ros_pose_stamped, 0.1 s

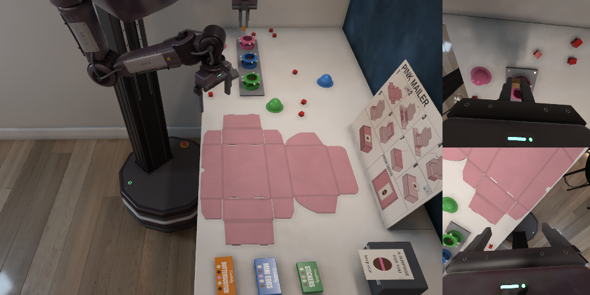R 376 2 984, 0 0 -100, 0 -100 0, 110. L 12 544 889, 9 -9 -99, 70 71 0, 17. Base. Camera 981 -566 1698, -47 46 -75, 71 71 -1
right_pose: {position: {x: 0.3757, y: 0.0023, z: 0.9837}, orientation: {x: 1.000, y: 0.000, z: -0.001, w: 0.001}}
right_gripper: {position: 0.1100}
left_pose: {position: {x: 0.0122, y: 0.5439, z: 0.8887}, orientation: {x: 0.379, y: 0.923, z: -0.024, w: 0.056}}
left_gripper: {position: 0.0174}
base: {forward: 0.0000, left: 0.0000, turn_left: 0.000}

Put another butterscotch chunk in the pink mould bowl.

right_pose: {position: {x: 0.3756, y: 0.0026, z: 0.9837}, orientation: {x: 1.000, y: 0.000, z: -0.001, w: 0.001}}
left_pose: {position: {x: 0.0122, y: 0.5439, z: 0.8958}, orientation: {x: 0.379, y: 0.923, z: -0.024, w: 0.058}}
left_gripper: {position: 0.0155}
base: {forward: 0.0001, left: 0.0000, turn_left: 0.000}
